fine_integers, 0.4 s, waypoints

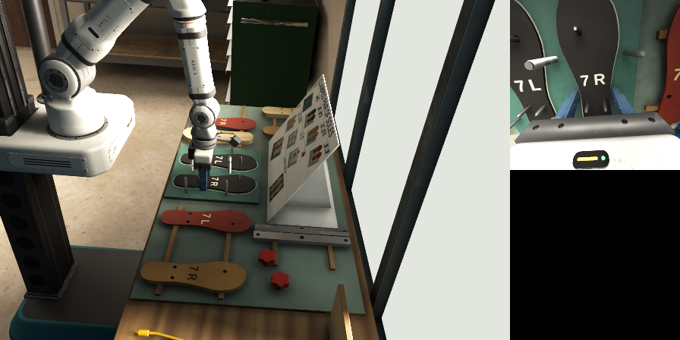R 426 -34 33, 0 0 -100, 1 -100 0, 61. Base. Camera 578 -1077 811, -1 82 -57, 100 5 6
42617,-3432,3319,31411,140,-54,6105,0,0,0

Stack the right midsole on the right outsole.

42620,-3397,4808,31421,175,-95,6979,-1,0,0
